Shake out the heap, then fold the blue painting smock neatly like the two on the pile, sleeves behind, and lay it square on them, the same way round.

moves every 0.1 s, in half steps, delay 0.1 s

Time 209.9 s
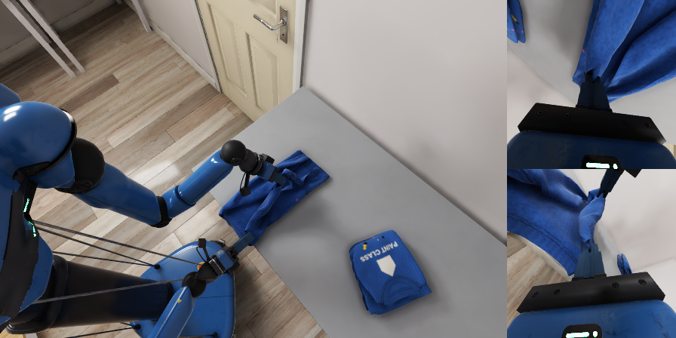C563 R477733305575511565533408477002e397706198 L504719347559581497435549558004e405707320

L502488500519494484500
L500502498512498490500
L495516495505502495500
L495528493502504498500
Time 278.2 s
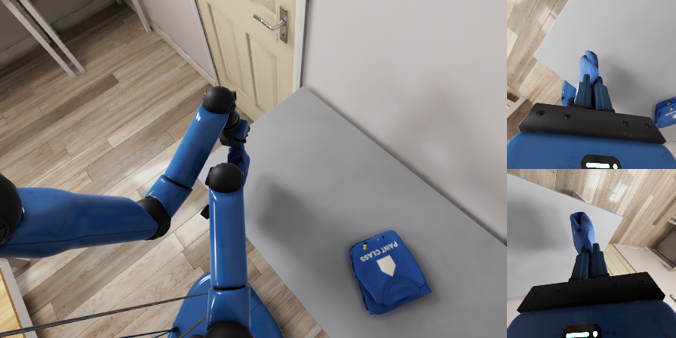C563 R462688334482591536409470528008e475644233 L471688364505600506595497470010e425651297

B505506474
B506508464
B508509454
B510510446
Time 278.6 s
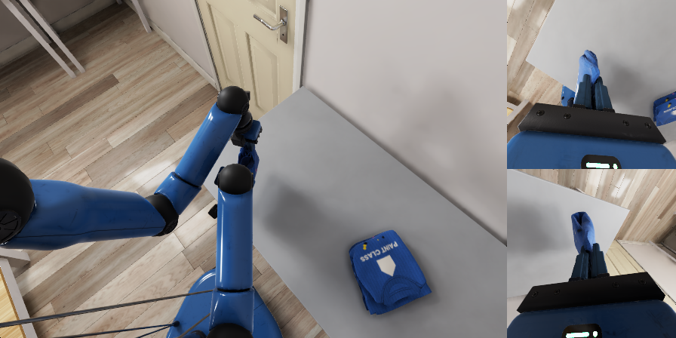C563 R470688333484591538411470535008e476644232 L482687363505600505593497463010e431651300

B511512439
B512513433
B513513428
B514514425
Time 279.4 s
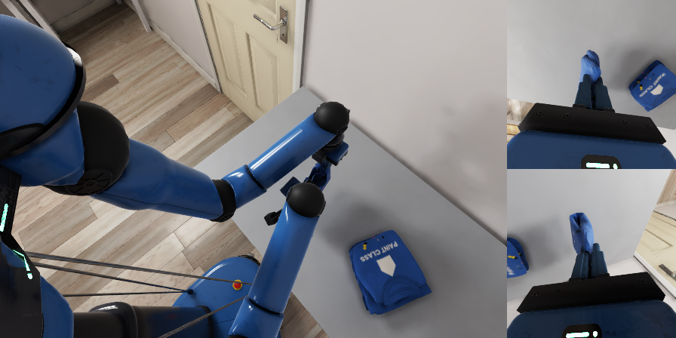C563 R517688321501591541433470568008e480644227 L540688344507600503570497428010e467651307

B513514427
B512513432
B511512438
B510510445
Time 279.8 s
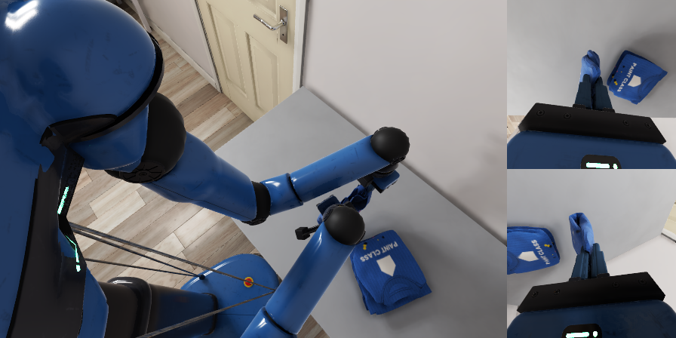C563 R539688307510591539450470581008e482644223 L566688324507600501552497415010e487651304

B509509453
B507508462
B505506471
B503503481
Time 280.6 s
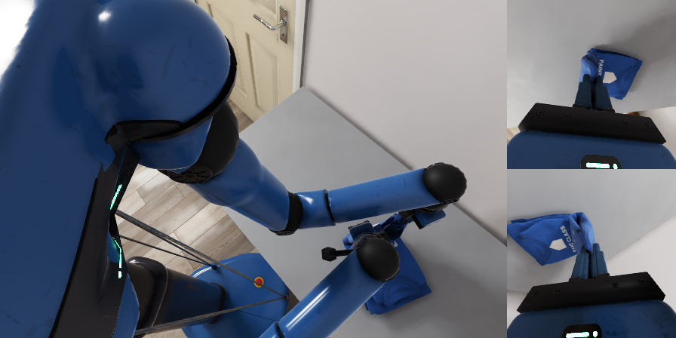C563 R553688292517591537466470589008e482644220 L583688303507600500535497406010e502651298

hold
hold
hold
hold
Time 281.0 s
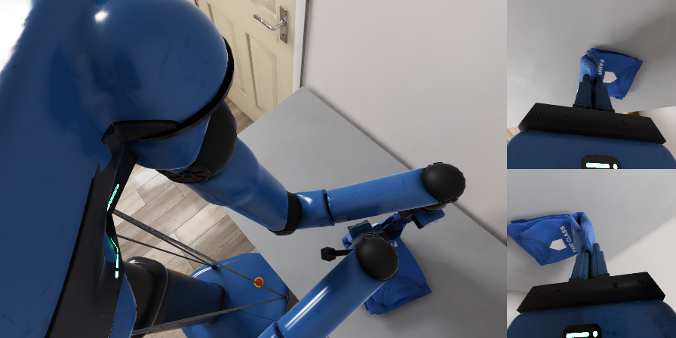C563 R553688292517591537466470589008e482644220 L583688303507600500535497407010e502651298

R504498497 L503498495502500500500
R507498495502502502500 L507498495504502501500
R509496494 L511498494
R509498494502502502500 L513498492502502502500
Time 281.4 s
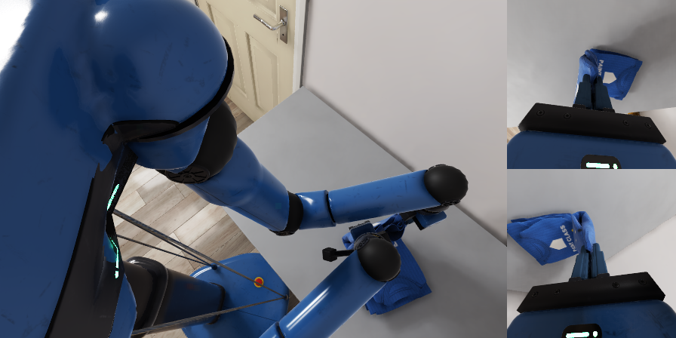C563 R554688291517591537466470589008e483644219 L584687303507600501535499406010e503651298

R511498494 L511498492504500501500
R509498494502500500500 L509498494504500501500
R503498495502500500500 L506498497
hold
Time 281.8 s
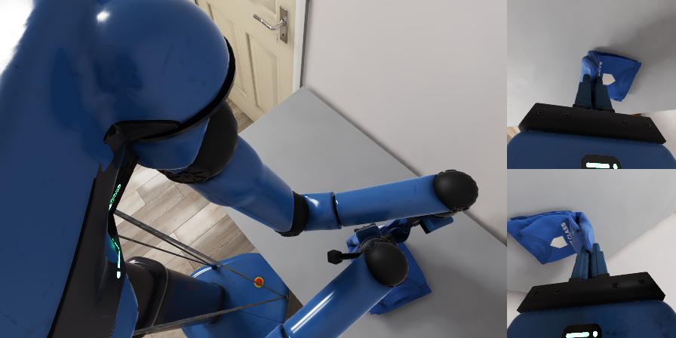C563 R556687290517591538467468589008e484644219 L586687301506600504535501406010e506650297

hold
hold
hold
R500504500 L500502500
R500516500e500516500 L500516498e500516500
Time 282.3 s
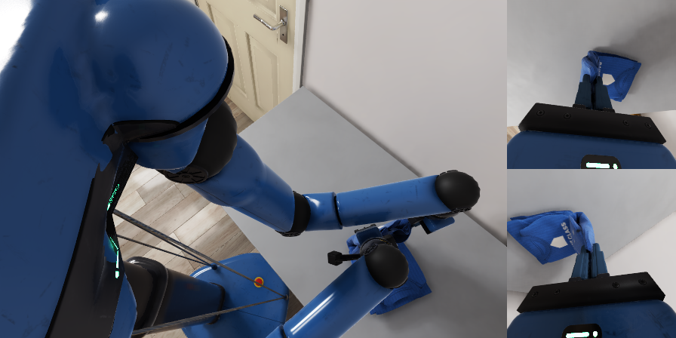C563 R556687290517591539467468589008e484644219 L586687301506600504535502406010e506650297

R500530500e500534500 L500532498e500534500
R500540500e500544500 L500540500e500542500
R500538500e500542500 L500536502e502542500
R500528500e500532500 L500526500e502530500
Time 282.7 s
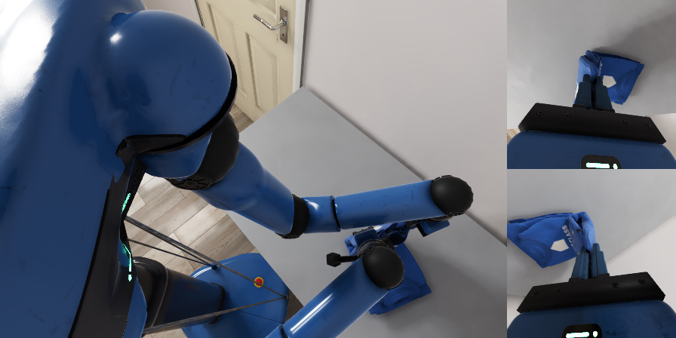C563 R557694290517591539467468589008e484650219 L586694301506600504535502406010e506656297

L500510500
hold
hold
hold
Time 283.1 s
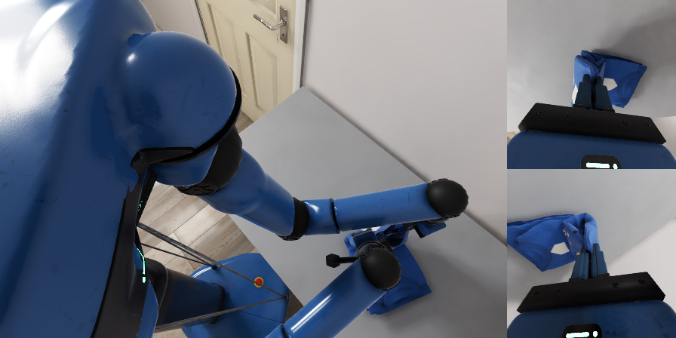C563 R557697290517591539467468589008e484654219 L587697301506600504535502406010e506660297

hold
R502502491507502503500 L504502489504502501500
R505502481511502506500 L507502480511502504500
R508502476513500506500 L508502476513500504500
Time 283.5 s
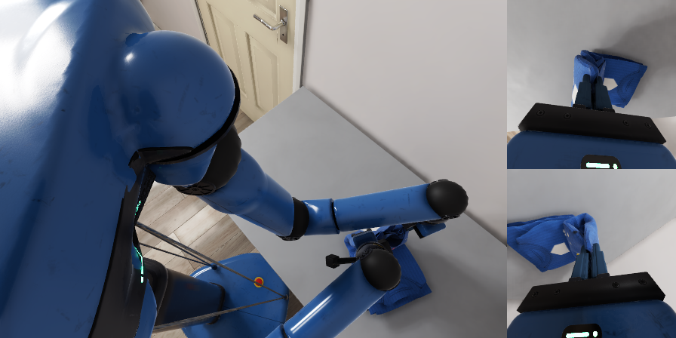C563 R557697289516590541468466588008e483654218 L587697300505600505534503406010e506660297

R508502476513500504500 L508502476511500504500
R506504477513500504500 L508502478511502504500
R506504479513500504500 L506504479511500504500
R507504480513500506500 L507506480511500504500
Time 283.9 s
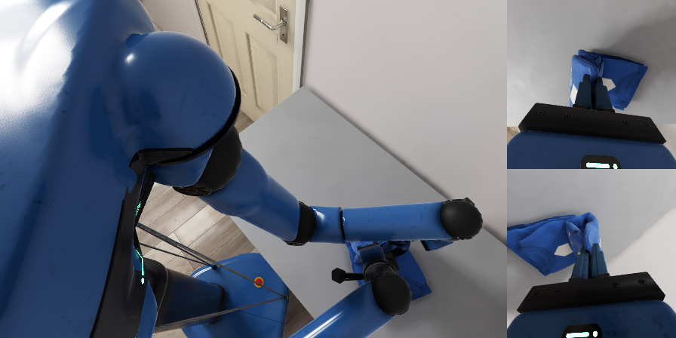C563 R558698284513586549469456584008e483656213 L589698295502599514534512407010e510658294

R507504480513502506500 L507504480511500504500
R507506480513502506500 L506506479511500504500
R507506480513500504500 L507506480513502502500
R506506479513500504500 L507506480511502502500
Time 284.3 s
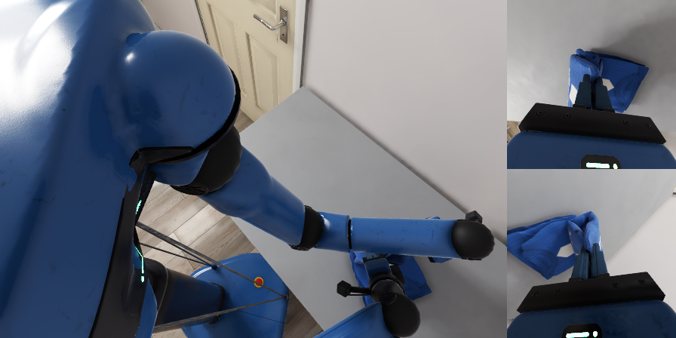C563 R560699280510581558472447580008e483657210 L590699291499598522533521408010e513657290

R506506479511500504500 L507506480509500504500
R507508480509500504500 L507508482511500504500
R507510482509500502500 L507508480511500502500
R507510482509500502500 L505510483509500502500
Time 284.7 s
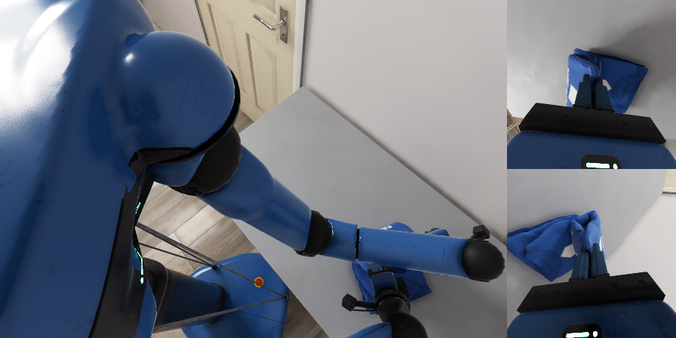C563 R561701275508576564473439575008e483657207 L592701286497595530532530410010e516655287

R505510481509500504500 L507510482509500504500
R505510483511500504500 L507510482509500504500
R507512482511500502500 L507512480509500502500
R507512482509500502500 L507512482509500502500
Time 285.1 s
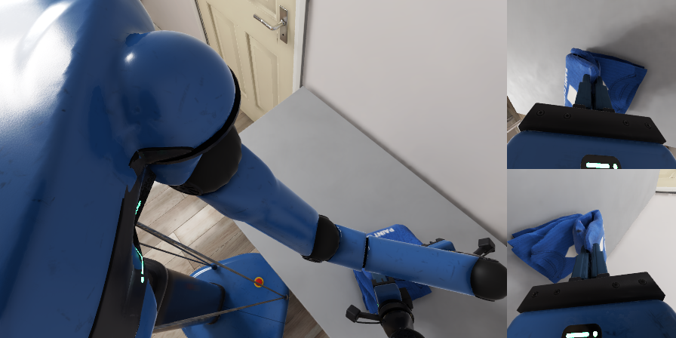C563 R563703272506572569475434571008e484657204 L593703283494593536532536412010e520652283

R505512483509500504500 L507512482509500504500
R505512483509500504500 L507510482511500502500
R507512482509500502500 L505512485511502502500
R505512485509500502500 L505512483509502502500
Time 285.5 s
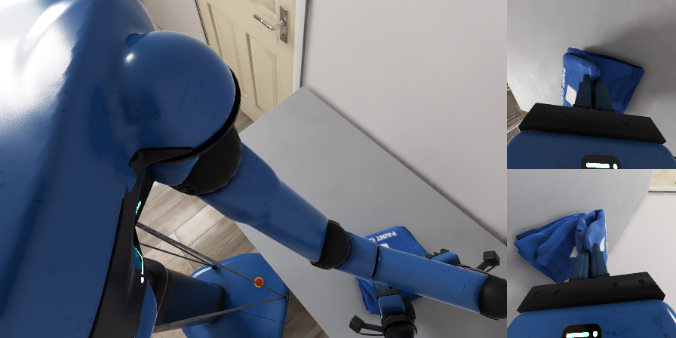C563 R564706268504567574477428566008e485657202 L595706279492590543531544416010e524649279

R505512483509500504500 L505512483509500502500
R505512483509500504500 L505512485509500502500
R503512485509500502500 L505512485507500503500
R502508491
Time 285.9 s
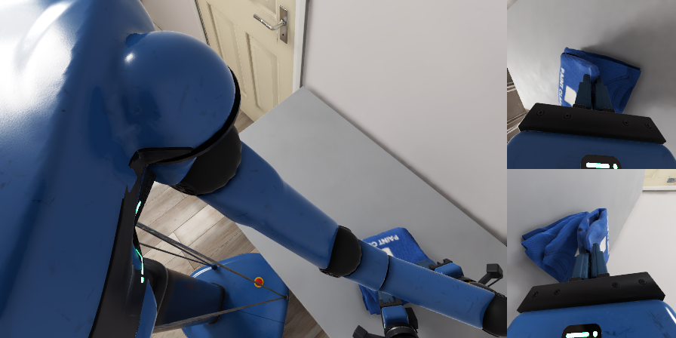C563 R566709264502562579478423561008e488656201 L596709275490586549530550419010e528645275

L502500498
hold
hold
L498500500502500502500
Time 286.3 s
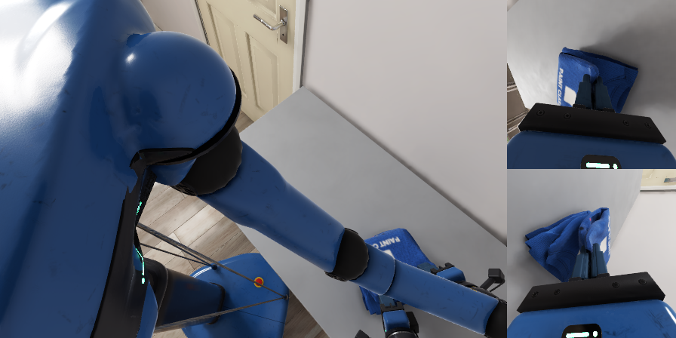C563 R566710263502560580479422559008e489655200 L596710274489586550529551419010e530643274

hold
hold
L500498500
hold
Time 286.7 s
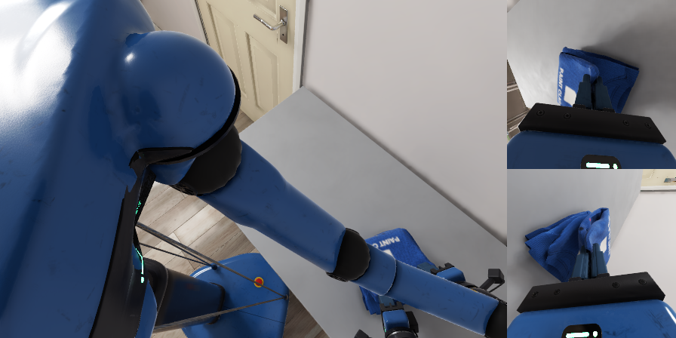C563 R566710263502560580479422559008e489655200 L596710274489585551529552420010e531642274

hold
hold
L500500500
R500506500e498510500 L500508500e498510500
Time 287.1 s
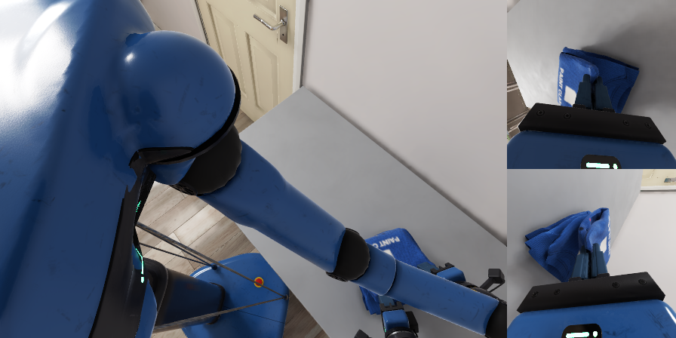C563 R566710263502560580479422559008e489655200 L596710274489585551529552420010e531642274

R500522500e498524500 L500522500e498524500
R498538500e500536500 L500536500e498538500
R500546500e500542500 L500546500e500540500
R500548500e502542500 L500550500e502542500
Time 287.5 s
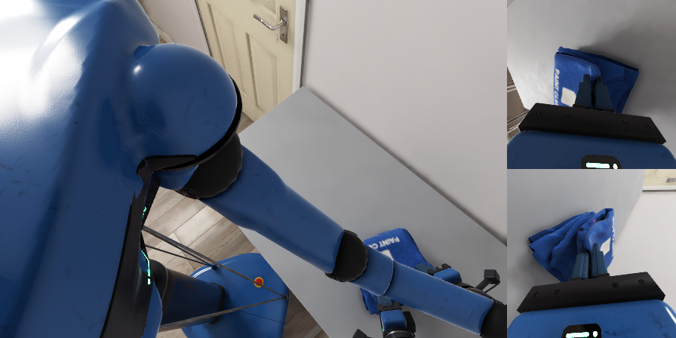C563 R566715263502560580479422559008e489660200 L596715274489585551529552420010e531647274

R500544500e500542500 L500546500e500542500
R500536500e498542498 L500534500e498544500
R498520500e496532499 L500520500e496534503
Le496516503
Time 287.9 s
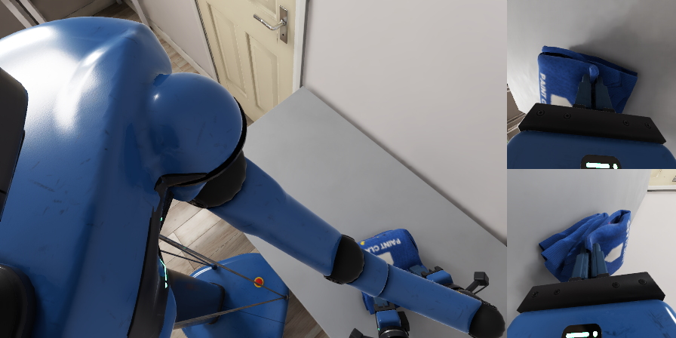C563 R566724263502560580478422559008e489669200 L596724274489585551529552420010e531656273

hold
hold
R498510502
hold
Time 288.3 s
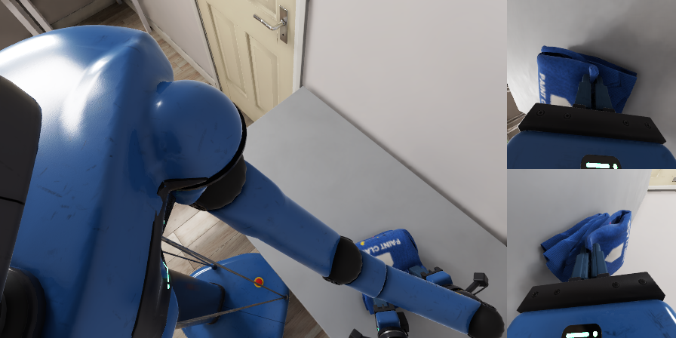C563 R566724262503560580478422559008e488671200 L596725273489585552529552420010e531658273

R498510500500500502500 L500510500
R500512498 L502512498502500502500
R501514494503500504500 L503512495
R502516491 L503512493502500502500
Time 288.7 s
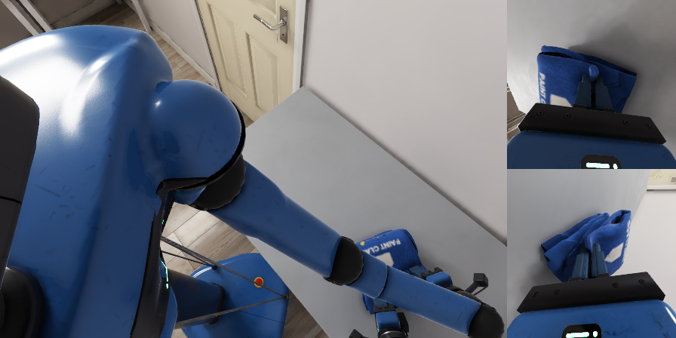C563 R566725262502559581479421558008e489671200 L596725273488584553529554421010e532657273

R504518489500500502500 L502514491502500502500
R504518487500500502500 L506516491502500502500
R505520485501500504500 L506516489502500502500
R507522482 L506516489502500502500
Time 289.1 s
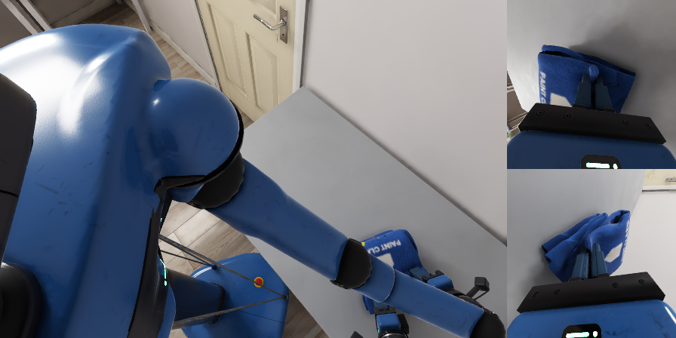C563 R566725262501555583480419554008e491670199 L597726272487582555528557423010e535653270

R507522482496500501500 L506516491502500502500
R504520487496500501500
hold
hold
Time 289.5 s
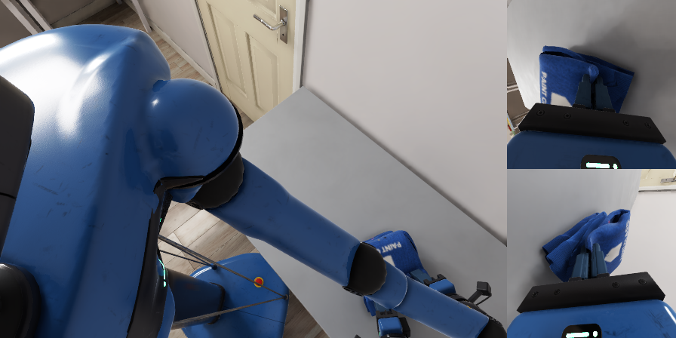C563 R567725261500553585481417552008e492669199 L597726271486580558528560425010e539647267

hold
hold
hold
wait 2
R502516489 L503508495
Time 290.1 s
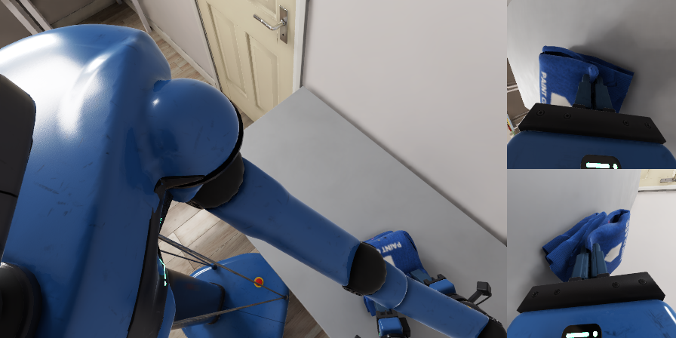C563 R567725261500553585481417552008e492669199 L597726271486580558528559424010e539647267

R502510489 L503504495
R502506491 L503500495
R501502494 L502496498
hold
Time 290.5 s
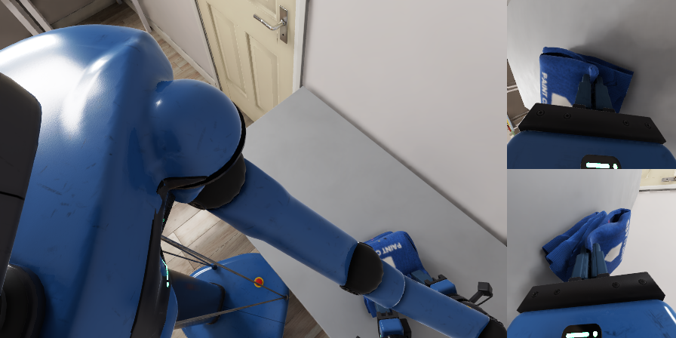C563 R567725260500554584481417553008e492670199 L597725270486581557528559424010e538649268

R500504498
hold
hold
R500504498 L502500500498500500504
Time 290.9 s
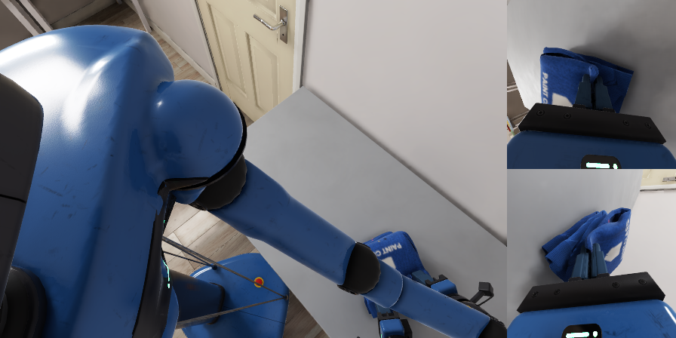C563 R567725259501554584481418554008e491670198 L597725270487581557528558424010e537650268

R500502498498500498504 L502498500498500498510
R500500498 L502496502
R502498498498498500506 L500496500
R502496498498498500500 L500496498498500500493
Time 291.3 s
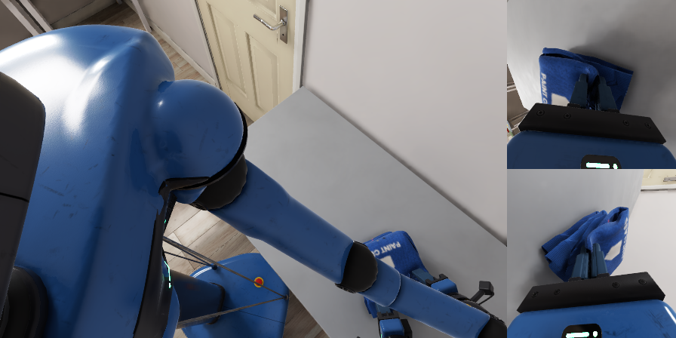C563 R567724259501555584480418554008e491670199 L598724271487582556528557423020e536652269

R501498496498500500509 L502498498
R501498496 L502498498
R501498496500500500507 L503496495500500500510
R501496496 L503496493500500500512
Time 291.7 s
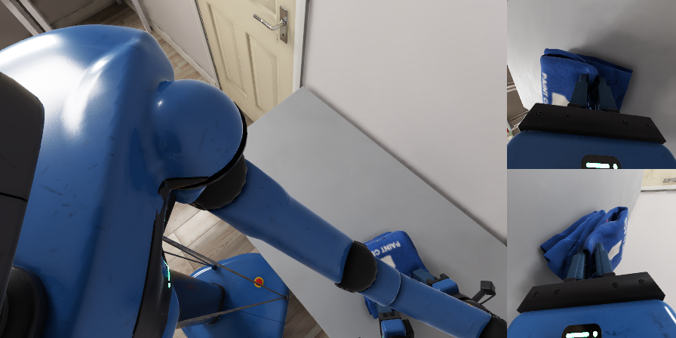C563 R568723259500556583480418554019e491670198 L598724270487582555528557423019e536652269

R501498494498500500506 L503498493500500500518
R501496494 L501498494
R501498496 L501496494
R501498496500500498500 L501496496
